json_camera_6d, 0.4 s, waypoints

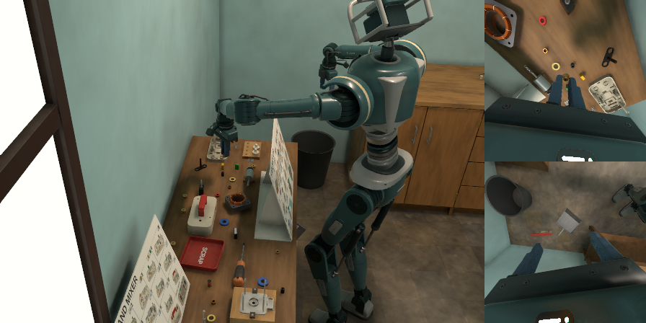R 418 -354 2557, -1 83 56, 28 54 -79, 92. L -68 -36 2073, -1 82 57, -58 -47 67, 12. Base. Camera 1275, 2 -82 -56
{"right": {"position": [0.418, -0.354, 2.557], "rotation": [0.959, -0.154, 0.239, 0.284, 0.540, -0.793], "gripper": 0.092}, "left": {"position": [-0.068, -0.036, 2.073], "rotation": [-0.815, 0.320, -0.484, -0.580, -0.469, 0.666], "gripper": 0.012}, "base": [0.000, 0.000, 0.000]}

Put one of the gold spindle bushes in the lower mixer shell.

{"right": {"position": [0.418, -0.354, 2.556], "rotation": [0.959, -0.155, 0.238, 0.284, 0.540, -0.792], "gripper": 0.092}, "left": {"position": [-0.069, -0.036, 2.072], "rotation": [-0.815, 0.321, -0.483, -0.580, -0.471, 0.665], "gripper": 0.000}, "base": [0.013, -0.029, -0.086]}
